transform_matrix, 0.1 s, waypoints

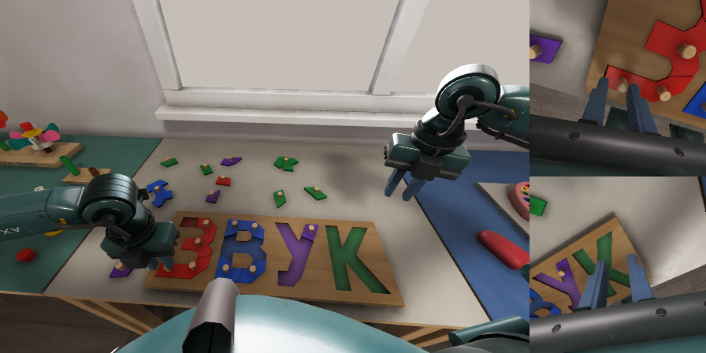R 341 -346 172, 0 0 -100, -53 -85 0, 24. L 338 168 53, -1 0 -100, -13 -99 0, 24. Base. Camera 110 -16 489, 71 -14 -69, -19 -98 0
right matrix: 0.850 -0.527 0.003 0.341 -0.527 -0.850 -0.003 -0.346 0.004 0.001 -1.000 0.172; gripper: 0.024
left matrix: 0.991 -0.132 -0.008 0.338 -0.132 -0.991 0.003 0.168 -0.008 -0.002 -1.000 0.053; gripper: 0.024
base: 0.000 0.000 0.000

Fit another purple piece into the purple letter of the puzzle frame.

right matrix: 0.846 -0.534 0.002 0.341 -0.534 -0.846 -0.004 -0.346 0.004 0.003 -1.000 0.172
left matrix: 0.991 -0.132 -0.010 0.350 -0.132 -0.991 0.003 0.232 -0.010 -0.002 -1.000 0.064
base: 0.000 0.000 0.001
